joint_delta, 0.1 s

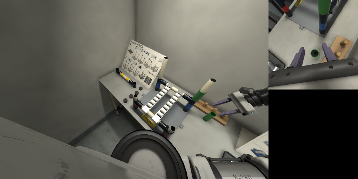R joints 81 93 -95 60 -52 108 -119, 623 -377 143, -14 61 -78, 98 22 0, 54. Torso joints 684. Base. Camera 244 22 620, 61 19 -77, 29 -96 0

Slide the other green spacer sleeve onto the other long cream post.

R491491495479478508464500 B500500500
